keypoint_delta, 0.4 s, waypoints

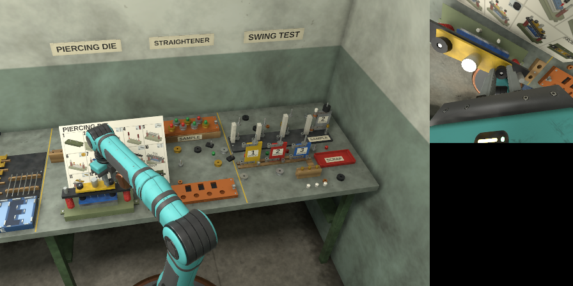R -370 1149 1050, 0 100 0, 62 0 78, 23. Base. Camera 1300, 2 67 75, 100 -3 0

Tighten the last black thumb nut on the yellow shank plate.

R500501501508500482493500516 B500500500
